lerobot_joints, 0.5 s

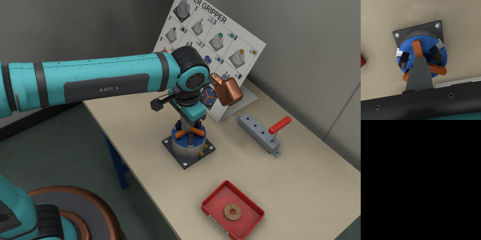R joints 3 -7 110 0 78 -13, 578 -28 117, 0 0 -100, -17 98 0, 0. Camera 324 -507 840, 27 55 -79, 90 -44 0
{"j1.pos": 3.0, "j2.pos": -7.1, "j3.pos": 109.5, "j4.pos": -0.1, "j5.pos": 77.7, "j6.pos": -13.0, "grip.pos": 0}

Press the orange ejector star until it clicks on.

{"j1.pos": 2.7, "j2.pos": -5.8, "j3.pos": 109.5, "j4.pos": -0.1, "j5.pos": 76.3, "j6.pos": -12.7, "grip.pos": 0}
